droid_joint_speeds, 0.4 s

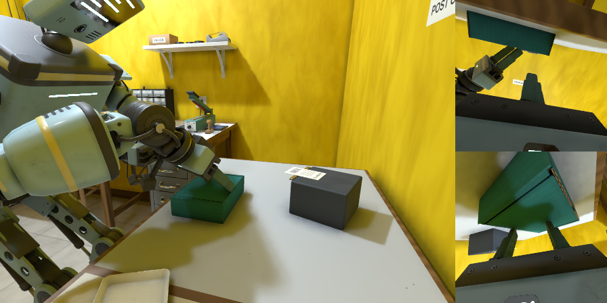R joints 98 41 -61 100 75 -57 -5, 624 -110 819, 41 59 -70, -83 56 -1, 60. L joints 83 9 -84 117 -37 -96 74, 511 -40 849, 99 -8 -6, 8 100 1, 0. Torso joints 281. Base. Camera 763 -614 1028, -22 94 -26, 97 22 0

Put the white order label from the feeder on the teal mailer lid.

[0.01, 0.00, 0.00, 0.00, 0.00, -0.02, 0.03, 0.46, 0.00, 0.00, 0.00, 0.00, 0.00, 0.00, 0.00, 1.00, 0.000, 0.000, 0.000, 0.000]
